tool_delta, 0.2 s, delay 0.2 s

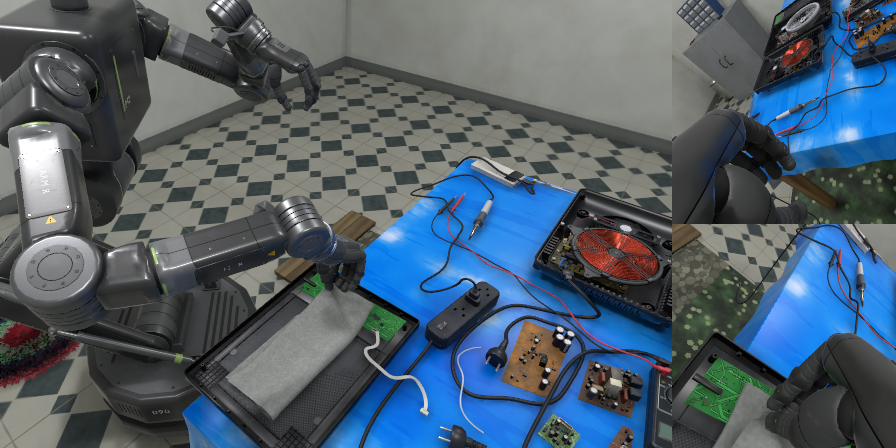R -7 605 572, -4 100 -5, 63 6 77, 0, tips 15 37 125, 20 51 126, 4 50 126, -12 47 122, -27 49 109. L -84 387 888, 16 99 -5, -96 17 23, 28, tips 15 -25 124, 21 -68 125, 4 -68 125, -12 -69 122, -28 -71 109. Camera 667, 0 63 78, 100 0 0

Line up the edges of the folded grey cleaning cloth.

R507512512503500500500t502521492i499488495m501493496r500500500l500501500 L500500500t500500500m500499500r500500500l500500501
